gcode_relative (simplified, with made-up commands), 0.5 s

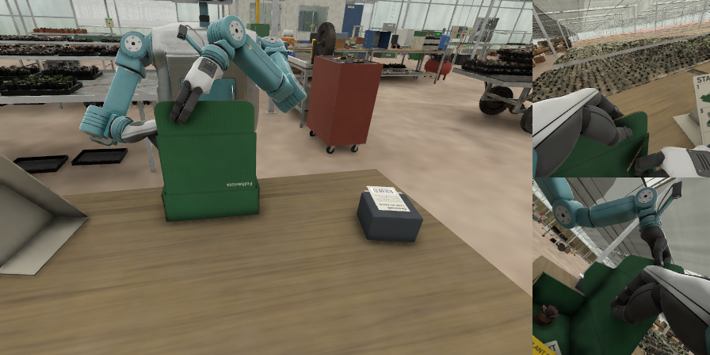R 549 -67 991, 28 65 -71, 29 64 71, 0, tips 14 39 124, 21 48 125, 4 48 124. L 597 -58 1105, 2 -54 -84, -100 -1 -1, 0, tips 16 -39 124, 21 -51 126, 5 -51 125. Base. Camera 1201 30 1287, -86 16 -49, 17 99 3

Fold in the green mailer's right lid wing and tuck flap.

T1 G91 G1 X12.3 Y9.9 Z-0.2 A-0.1 B0.0 C-1.7 S0.0
